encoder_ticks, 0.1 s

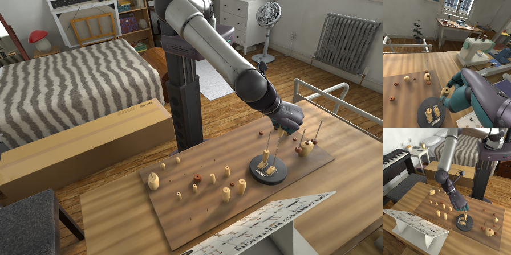R joints 63 75 53 64 -11 56 -57, 587 -227 252, -18 31 -93, 87 50 0, 8, tips 16 31 124, 15 62 125, 7 45 63, -10 43 56, -22 42 51. Torso joints 880. Base. Camera 763 -793 721, -55 53 -64, 74 67 -8
2759,2905,2655,2775,1917,2689,1402,8,16,31,124,15,62,125,7,45,63,-10,43,56,-22,42,51,880,0,0,2048

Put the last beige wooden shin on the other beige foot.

2760,2910,2653,2776,1916,2685,1399,0,16,40,121,17,52,122,7,45,63,-10,43,55,-21,41,51,880,0,0,2048
